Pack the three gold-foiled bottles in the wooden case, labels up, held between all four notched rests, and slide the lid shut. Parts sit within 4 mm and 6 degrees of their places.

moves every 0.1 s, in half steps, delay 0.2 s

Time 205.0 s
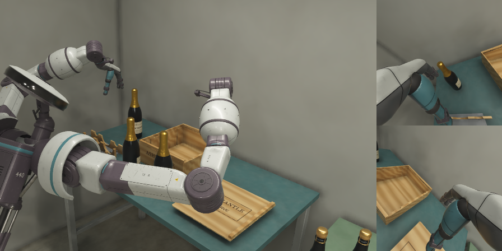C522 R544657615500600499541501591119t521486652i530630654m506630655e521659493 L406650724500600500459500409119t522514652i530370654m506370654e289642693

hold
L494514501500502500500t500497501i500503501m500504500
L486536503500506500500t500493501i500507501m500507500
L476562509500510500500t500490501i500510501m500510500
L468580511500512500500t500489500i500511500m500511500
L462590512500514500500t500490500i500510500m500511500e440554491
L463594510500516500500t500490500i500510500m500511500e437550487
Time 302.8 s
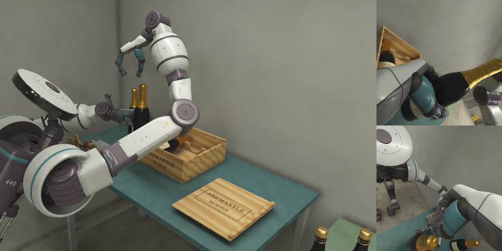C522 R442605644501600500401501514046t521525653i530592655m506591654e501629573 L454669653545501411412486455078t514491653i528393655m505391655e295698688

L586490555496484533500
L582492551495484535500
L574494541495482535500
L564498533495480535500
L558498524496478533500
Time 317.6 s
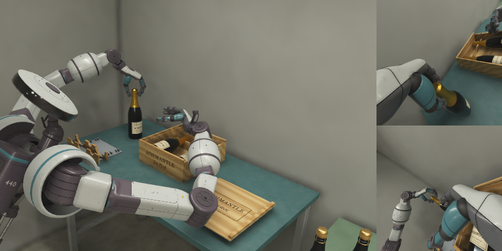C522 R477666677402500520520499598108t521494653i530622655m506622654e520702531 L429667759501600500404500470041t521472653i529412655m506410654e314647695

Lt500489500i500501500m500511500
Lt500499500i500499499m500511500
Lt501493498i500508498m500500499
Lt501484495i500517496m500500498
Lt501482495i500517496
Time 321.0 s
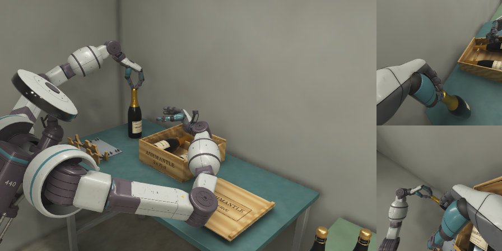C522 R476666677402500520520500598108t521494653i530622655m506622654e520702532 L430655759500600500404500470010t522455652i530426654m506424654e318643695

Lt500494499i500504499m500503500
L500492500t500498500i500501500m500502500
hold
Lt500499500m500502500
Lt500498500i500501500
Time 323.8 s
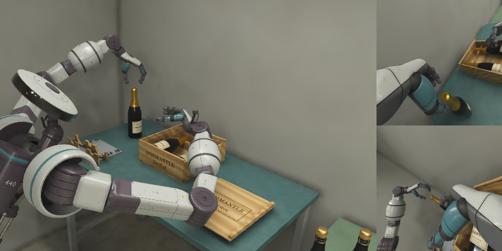C522 R476666677402500520520500598108t521494653i530622655m506622654e520702531 L429648760500600500404500470058t521481653i530403655m506403655e320640695

L499550506t500495500i500505500m500506500
L501546503t500495500
L500546500t500495500i500505500m500505500
L500538500t500499500i500501500m500501500
L500530500t500493499i500505499m500503499
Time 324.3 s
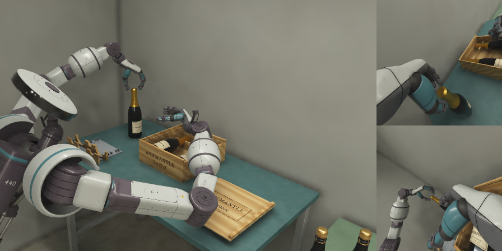C522 R476666677402500520520500598108t521494653i530622655m506622654e520702531 L429659762500600500405500470050t522478653i530406655m506407655e318645695

L500524500t500499500i500501500m500501500
L500512500t500497500i500502500m500502500
L500504500t500501500i500499500m500499500
Lt500501500
Lt500499500i500501500m500502500
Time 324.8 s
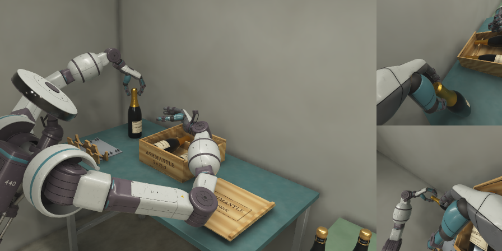C522 R476666677402500520520500598108t521494653i530622655m506622654e520702531 L428667762500600500405500470043t522474653i530410654m506410655e315649696

Lt500496500i500505500m500506500
Lt500492500i500508500m500510500
Lt500490500i500510500m500511500
Lt500490500i500510500m500511500
Lt500501500i500498500m500505500
Lt500503500m500505500
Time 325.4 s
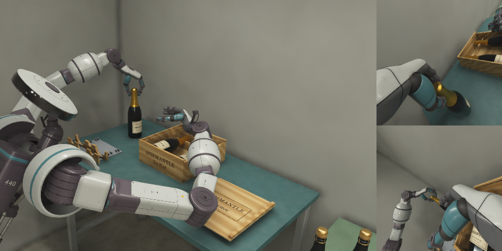C522 R476666677402500520520500598108t521494653i530622655m506622654e520702531 L429667762500600500405500470028t522467653i530416655m506421655e315649696

Lt500494498i500506498m500501499
Lt501483496i500514497m500504498
Lt502479495i500516497m500504498
Lt502481495
hold
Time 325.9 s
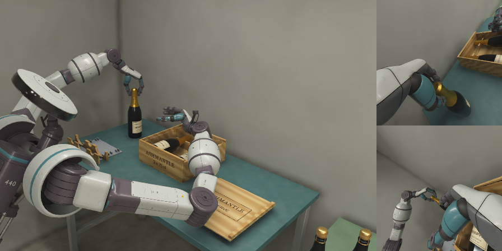C522 R476667677402500520520500598108t521494653i530622655m506622654e520702531 L429667762500600500405500470023t521465653i530417655m506427653e315649696

Lt502480494i499516495m501503498
Lt502477493i499518495m501504498
Lt503475492i499519494
hold
L501496498i499519494
L501492498
L501484498
L501474498
L501458498e509476496
L499444497
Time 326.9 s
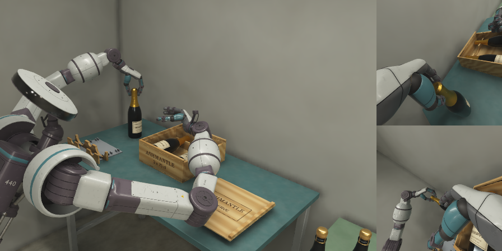C522 R476667678402500520520500598108t521494653i530622655m506622654e520702531 L429667762500600500405500469022t521465653i531417655m506427653e316648696

L499442494
L499442494
L498460496
hold
hold
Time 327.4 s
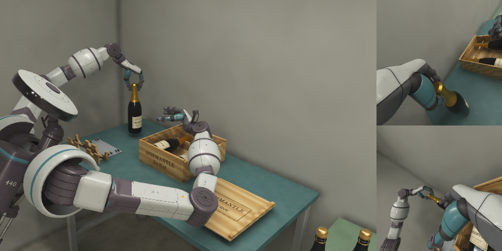C522 R477667678402500520520500598108t521494653i530622655m506622654e520702531 L429658762500600500405500470021t521464653i531417655m506427653e318644695

hold
hold
hold
L499486494
L500484493
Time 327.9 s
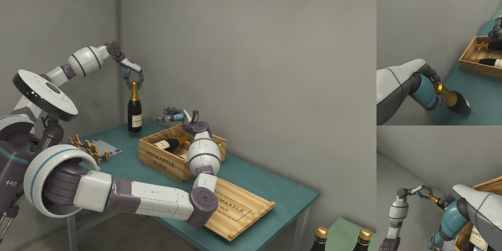C522 R477667678402500520520500598108t521494653i530622655m506622654e520702531 L429657762500600500405500470021t521464653i531417655m506427653e318643695

L500482493
hold
hold
hold
L499484483500498500500
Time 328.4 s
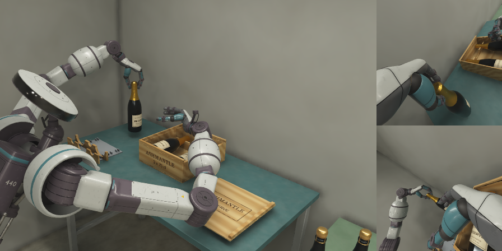C522 R477667678402500520520500598108t521494653i530622655m506622654e520702531 L429656762500600500405500470021t521464653i531417655m506427653e318643695

L499478467500494500500
L499470448500488500500
L499466433500484500500
Re500500500 L501462418500482500500e459484491
L501460411498480499500e462478488
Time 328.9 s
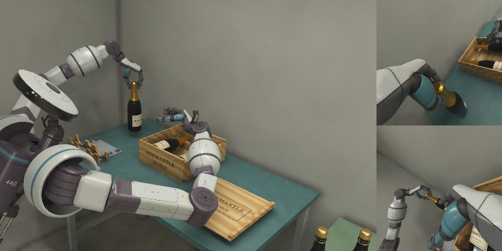C522 R477667678402500520520500598108t521494653i530622655m506622654e520702532 L429654757500600500406500465021t521464653i531417655m506427653e315643695

L501454407498480499500e465480488
L501454407500478500500e476480490
L503452408500478500500e483474489
L505452409499478502500e492472490
L505450412497478501500e501468491
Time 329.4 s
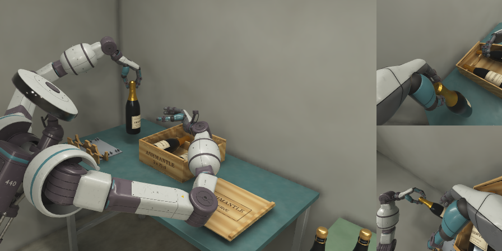C522 R477667678402500520520500598108t521494653i530622655m506622654e520702531 L429647735501600500414501449021t521464653i531417655m506428653e306639692

L506450410498478499500
L505450409500478500500e520480498
R495498497 L505448409500478500500e528484501
R476498501 L505450412500476500500e528470496
R449498506 L505452412499476502500e529458492
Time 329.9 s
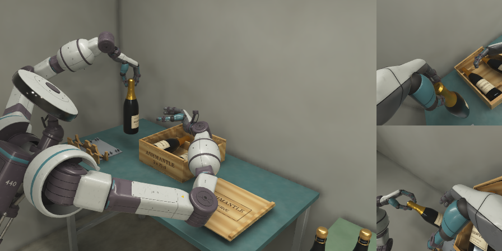C522 R476667678402500520520500598108t521494653i530622655m506622654e520702532 L431637712501600500426501433021t521464653i531417655m506428653e306632691

R421496510 L504454418499480502500e530456490
R405498512 L501458430500482500500e525460490
R412496513 L502464447500486500500e520468491
R430496511 L500474462500490500500e516476493
R462498505 L501482479e509486496
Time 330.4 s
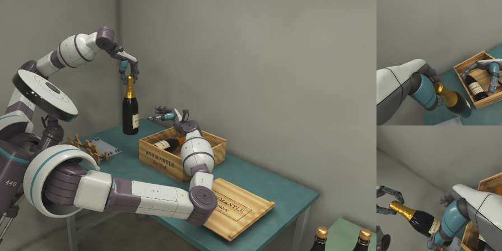C522 R463667680402500520520500598108t521494653i530622655m506622654e519701534 L432628691501600501441501420021t521464653i531417655m506428653e313624689

Le504492498
hold
hold
hold
L498488496
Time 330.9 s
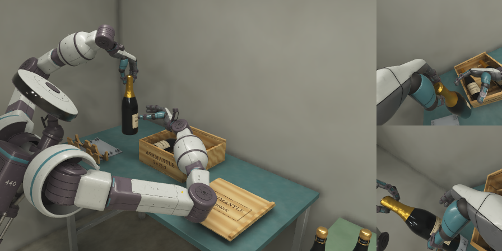C522 R453667681402500520520500598108t521494653i530622655m506622654e519700536 L432626686501600501444501417021t521464653i531417655m506428653e315621688

hold
R498498496 L498490496
hold
R499498497
hold
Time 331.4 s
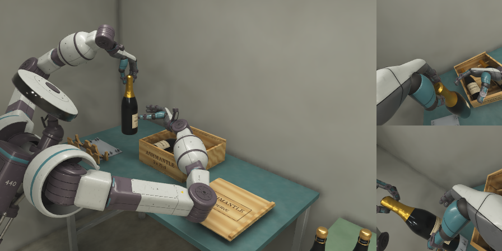C522 R453666681402500520520500598108t521494653i530622655m506622654e519700536 L432626686501600501444501417021t521464653i531417655m506428653e315621688

hold
R485504502500496500500
R470508507500492500500t500504501i500498500m500498500
R455512512500490500500t500501500i500499500
R450512512500490500500t500501500m500499500
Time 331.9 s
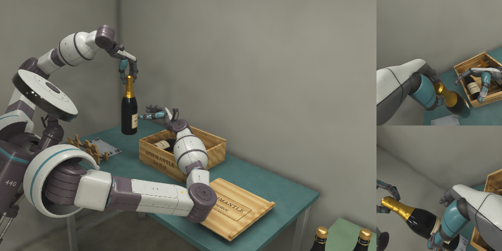C522 R453667681402500519519500598108t521494653i530622655m506622654e519700537 L432626686501600501444501417021t521464653i531417655m506428653e315621688

R450508509500492500500t500505501i500497501m500498501
R455500505t500501500i500498500m500498500
R458496502t500503500i500497500m500496500e499492513
R461496502e501490510
R467498501i500498499e499492509
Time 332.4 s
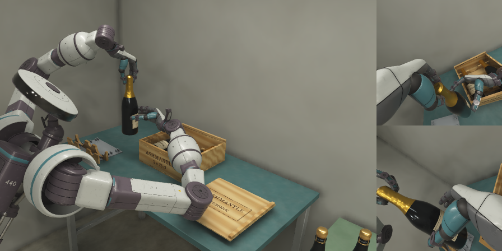C522 R441669684401500512512500599100t521498654i530619655m506619655e516704544 L432626686501600501444501417021t521464653i531417655m506428653e315621688

R477498500i500499500e499496506
R487500499t500506501i500496501m500497500e499500502
Rt500500499i501500500m500499500e500498500
Rt500501500i500498500
Rt500504500i500495500m500498500
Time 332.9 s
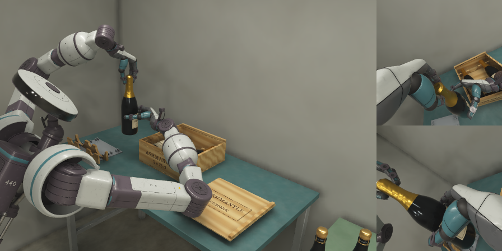C522 R434669685401500512512500599096t521500654i530616655m506616655e515702546 L432626686501600501444501417021t521464653i531417655m506428653e315621688

Rt500500499i500500499m500497500
Rt500503500i500498500m500493500
Rt500504499i500496499m500491500
Rt500508500i500491500m500489500
Rt500511500i500489500m500501500
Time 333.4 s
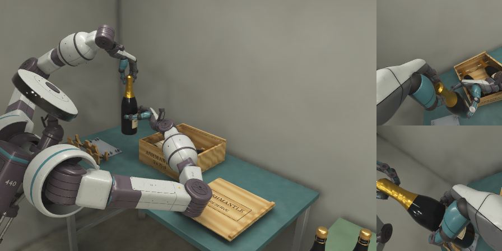C522 R434669685401500512512500599089t521503653i530613655m506612655e516702546 L432626686501600501444501417021t521464653i531417655m506428653e315621688

Rt500499500i500495500
Rt500510500i500495500m500496499
Rt501520500i500488500m500491499
Rt502530498i499483499m500488499
Rm500491499
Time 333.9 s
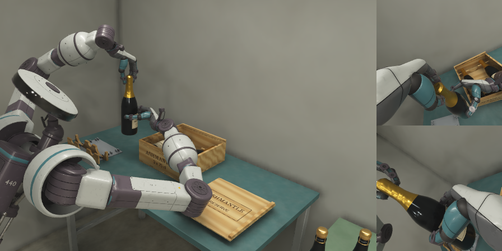C522 R434669685401500512512500599082t521505653i530607654m506609654e516702546 L432626686501600501444501417021t521464653i531417655m506428653e315621688

Ri499482499m500490499
Ri500482499
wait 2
L499498497t502487497i499510498m500502499
Lt500499500i500501500m500501500
Lt500501500i500499500m500499500
R499492497502500501500
Lt500500499i500499499m500498500
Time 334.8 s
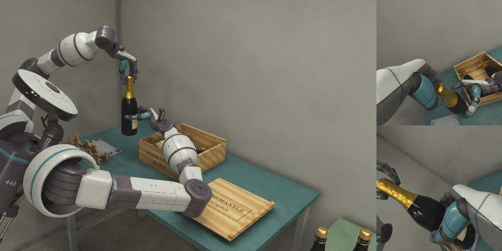C522 R434670685401500512512500599078t520507653i530606654m506607654e515702546 L432627686501600501444501417022t521465653i531416655m506428653e315622689

Rt508528498 Lt500501500i500498500m500498500
Lt500505500i500495500m500494500
Lt501509500i500493500m500486501
Rt510528499 Lt501512500i499492500m500484501
Lt501507500i499496500m500488501
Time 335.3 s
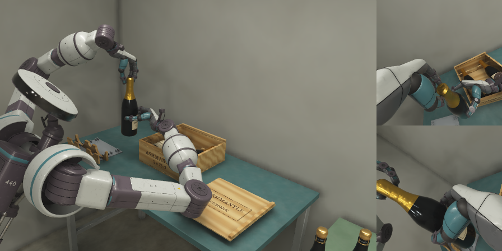C522 R434670685401499512512500599078t516508653i529606654m505607655e515703546 L432626686501600501444501417027t520467653i531414655m506425653e315621688

Lt500502500i499499500
Rt511528498 Li500501500
L498488496t500498500
L498468496
L498442496
